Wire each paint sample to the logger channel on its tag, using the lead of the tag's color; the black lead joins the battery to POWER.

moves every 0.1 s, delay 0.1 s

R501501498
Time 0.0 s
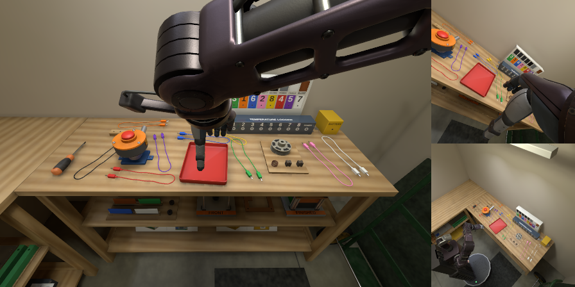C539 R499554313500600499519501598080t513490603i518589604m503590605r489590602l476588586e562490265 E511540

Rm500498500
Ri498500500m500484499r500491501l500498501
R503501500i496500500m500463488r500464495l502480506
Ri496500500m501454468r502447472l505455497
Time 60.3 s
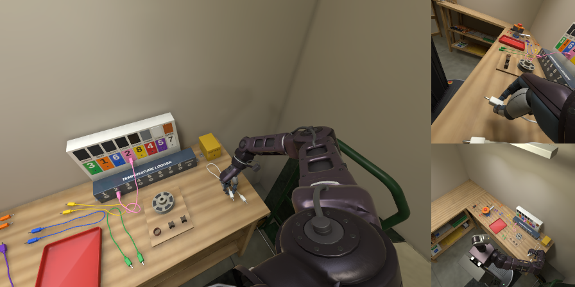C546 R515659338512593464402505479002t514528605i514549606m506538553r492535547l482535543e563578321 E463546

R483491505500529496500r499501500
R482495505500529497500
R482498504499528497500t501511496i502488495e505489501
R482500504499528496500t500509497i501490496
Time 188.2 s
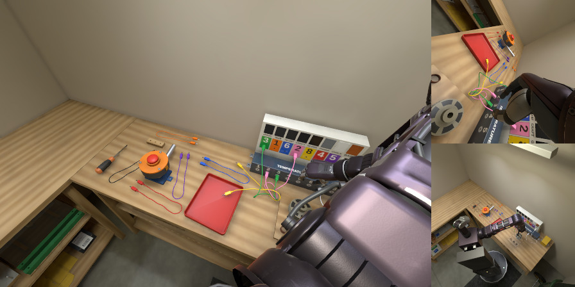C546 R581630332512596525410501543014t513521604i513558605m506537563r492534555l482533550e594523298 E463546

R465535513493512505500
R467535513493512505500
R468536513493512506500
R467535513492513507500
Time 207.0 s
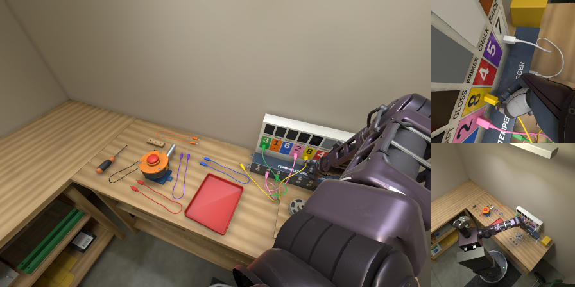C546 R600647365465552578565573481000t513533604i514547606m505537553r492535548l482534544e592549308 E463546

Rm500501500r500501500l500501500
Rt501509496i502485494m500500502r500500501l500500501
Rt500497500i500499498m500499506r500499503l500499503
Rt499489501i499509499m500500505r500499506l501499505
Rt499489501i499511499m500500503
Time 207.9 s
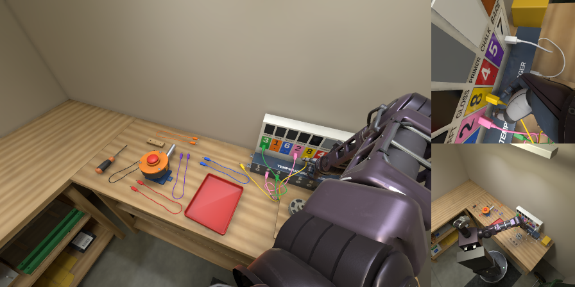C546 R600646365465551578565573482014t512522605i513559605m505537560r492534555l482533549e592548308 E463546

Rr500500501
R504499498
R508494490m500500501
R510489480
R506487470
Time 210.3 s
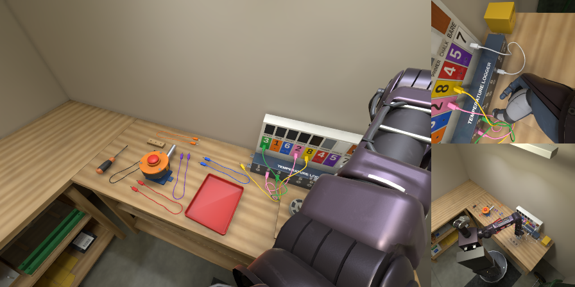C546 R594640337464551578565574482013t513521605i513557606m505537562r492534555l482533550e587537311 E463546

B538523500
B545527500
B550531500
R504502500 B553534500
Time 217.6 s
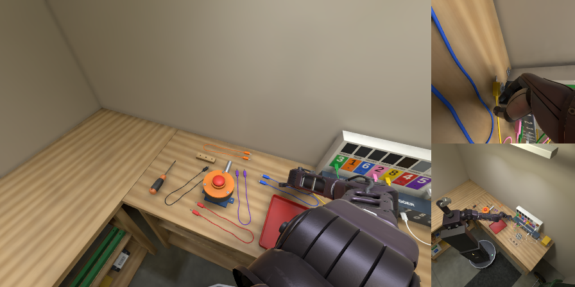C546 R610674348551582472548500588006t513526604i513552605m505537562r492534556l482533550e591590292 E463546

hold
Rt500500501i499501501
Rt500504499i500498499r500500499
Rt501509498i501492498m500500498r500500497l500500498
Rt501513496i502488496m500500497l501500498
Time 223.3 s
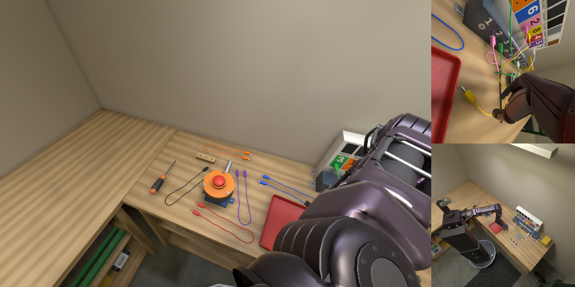C546 R613661298517591462591500541012t513522604i513557605m506537563r492534555l482532550e595556304 E463546

hold
hold
R502501500
R502495500e493492511
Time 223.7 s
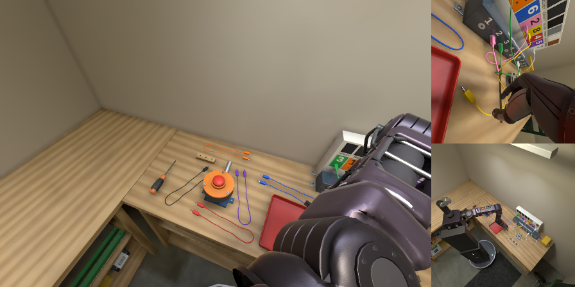C546 R613661298517591462591500541012t513522604i513557605m506537563r492534555l482532550e595556305 E463546

R501484500e481482524
R501472500
R502461500e471461525
R502460500e479459514
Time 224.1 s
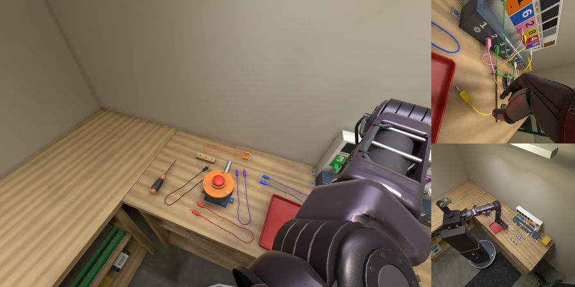C546 R613655298517591462591500541012t513522604i513557605m506537563r492534555l482532550e588550312 E463546

R503467499e486464506
R504479498e489476504
R503491499e493487503
hold
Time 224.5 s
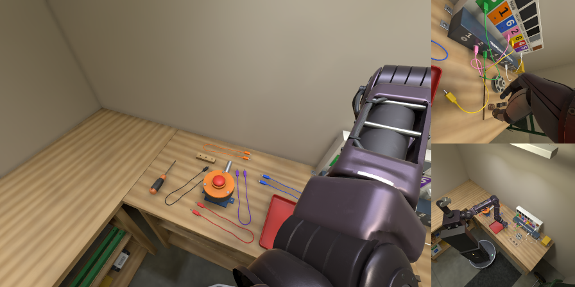C546 R613641298517591462591500541012t513522604i513557605m506537563r492534555l482532550e583536315 E463546

hold
hold
hold
B500500494
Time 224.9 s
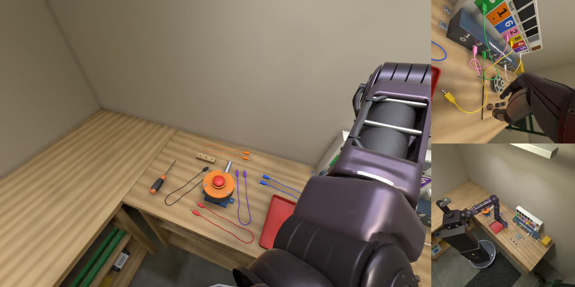C546 R613640298517591462591500541012t513522604i513557605m506537563r492534555l482532550e583536315 E463546

B500500485
B500500474
B500500463
B500500453
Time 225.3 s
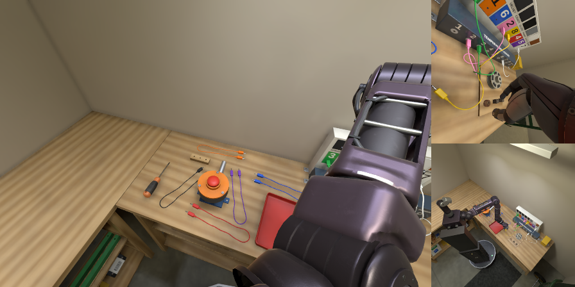C546 R613640297517591462591500541012t513522604i513557605m506537563r492534555l482532550e582536316 E463546

B500500445
B500500438
B500500432
B500500427
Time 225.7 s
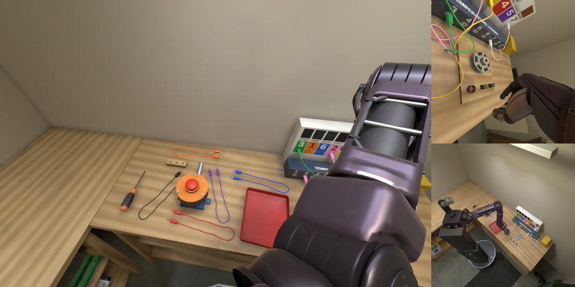C546 R613640297517591462591500541012t513522604i513557605m506537563r492534555l482532550e580536317 E463546

B500500425
B500500423
B500500422
B500500425
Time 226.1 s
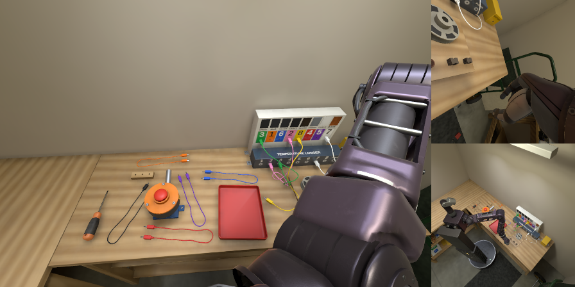C546 R613640298517591462591500541012t513522604i513557605m506537563r492534555l482532550e580536317 E463546

B500500428
B500500433
B500500440
B500500447
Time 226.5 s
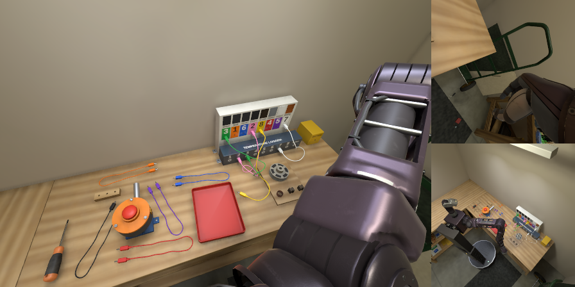C546 R613640298517591462591500541012t513522604i513557605m506537563r492534555l482532550e581536316 E463546

B500500456
B500499466
B500499476
B500500487
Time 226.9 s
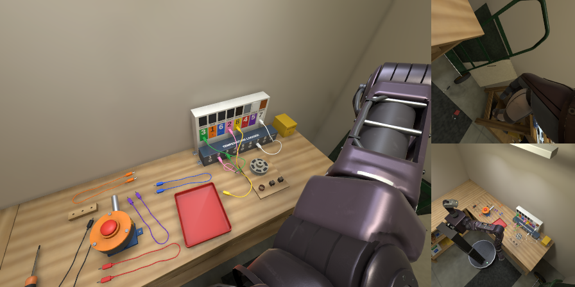C546 R613640298517591462591500541012t513522604i513557605m506537563r492534555l482532550e582536316 E463546

hold
hold
hold
hold
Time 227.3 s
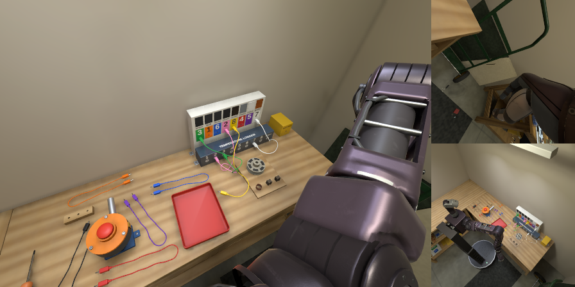C546 R613640298517591462591500541012t513522604i513557605m506537563r492534555l482532550e583536315 E463546

hold
R489502505503497502500
R474502512507494503500
R462504518510491505500
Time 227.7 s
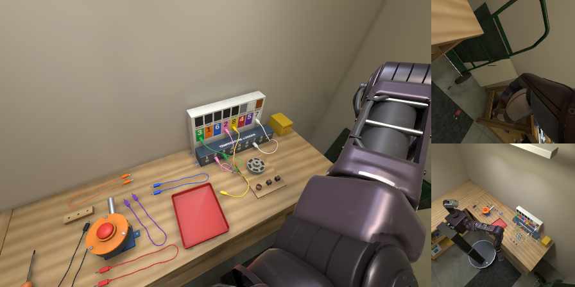C546 R609641299516592465590501543012t513522604i513557605m506537563r492534556l482532550e583536315 E463546

R456506521512490507500
R453509522514488509500
R453511522514487510500
R454511522514487511500
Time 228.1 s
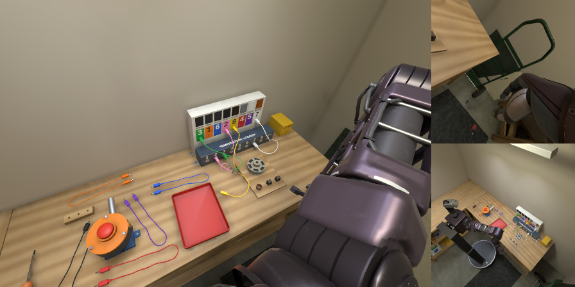C546 R591643309511598483582500557012t513522604i513557605m506537563r492534555l482532550e586537313 E463546

R454511522514487511500
R454511523513487512500
R455512522512487512500
R455512523512486513500
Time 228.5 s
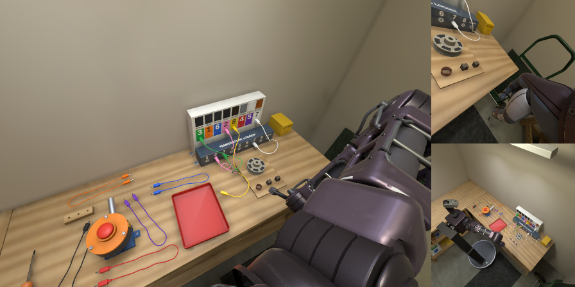C546 R570647319497600502570501571012t513522604i513557605m506537563r492534556l482532550e592547309 E463546

R455512523512486514500
R455512523511486515500
R455512523510487515500
R455514523509487515500
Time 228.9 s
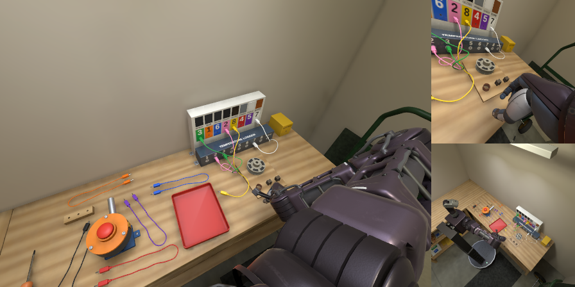C546 R549652329476596515555501583012t513522604i513557605m506537563r492534556l482532550e597561301 E463546

R456518523509487515500
R459525522508487515500
R463531519506488514500
R472532514504490511500
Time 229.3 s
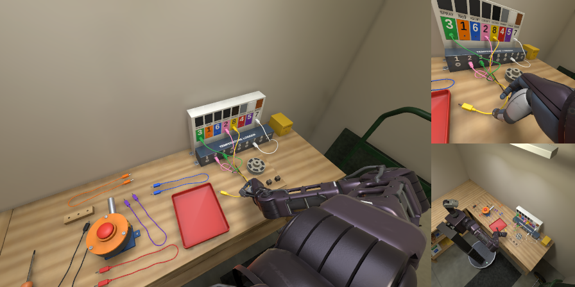C546 R530659339454587520540500592012t513522604i513557605m506537563r492534556l482532550e596580293 E463546

R482527509503493508500
R491518504
R498509501
R502503500500500501500
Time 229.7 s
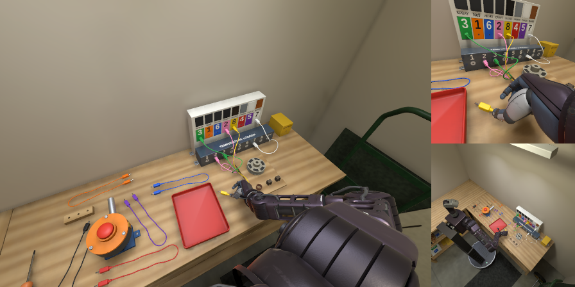C546 R522668342445581519532500595012t513522604i513557605m506537563r492534556l482532550e591594288 E463546

hold
hold
R502502499
hold
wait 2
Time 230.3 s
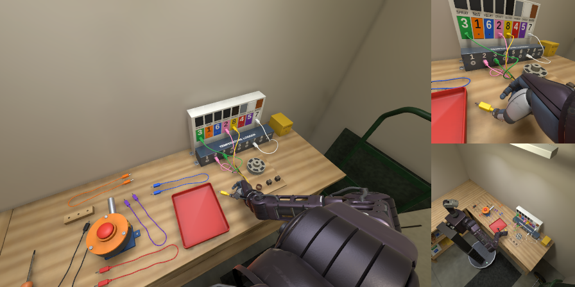C546 R522668342444581519532500595012t513522604i513557605m506537563r492534556l482532550e591594288 E463546

hold
hold
hold
R503500499
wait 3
R496508501
R490514502
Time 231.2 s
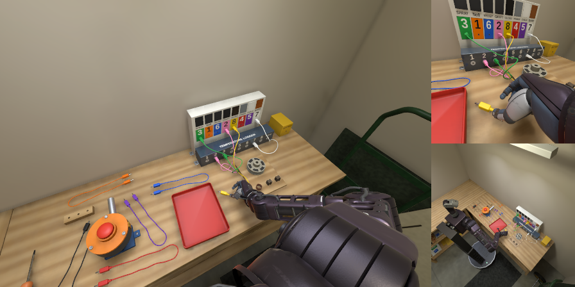C546 R522668342444581519532500595012t513522604i513557605m506537563r492534556l482532550e591594288 E463546

R488516503
R490514503500501500500
R492512502
R494510502
